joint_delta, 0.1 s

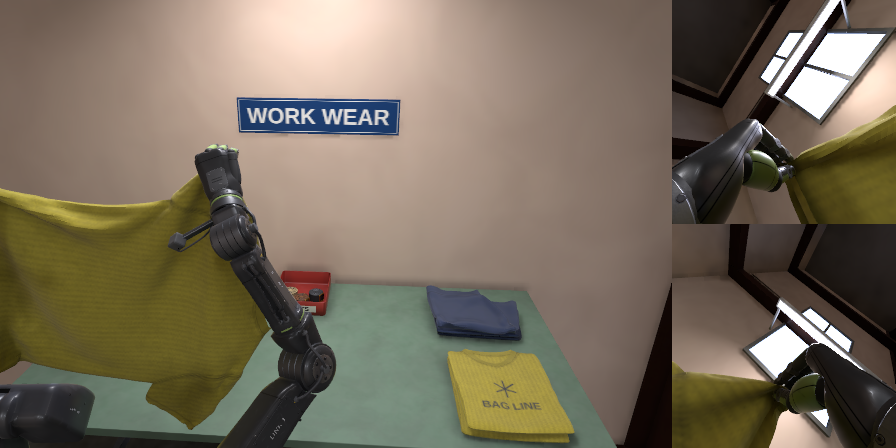R joints 114 39 -35 91 41 -57 11, 482 -240 735, 100 1 -8, 7 31 95, 0, tips 15 38 125, 22 52 126, 3 50 126, -12 47 122, -28 49 110. L joints 144 55 -89 100 38 -42 51, 484 237 696, 100 0 -9, -9 25 -96, 0, tips 15 -36 125, 21 -52 126, 1 -50 127, -13 -47 122, -27 -49 110. Torso joints 335. Base. Camera -505 -388 994, 92 -9 -37, -10 -100 0

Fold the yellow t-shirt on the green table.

R497496499492497508497500t504534483i497480491m502490494l500501500 L493498501494494506502500t504466484i498520491m503511494r500499500l500500500 B500500500
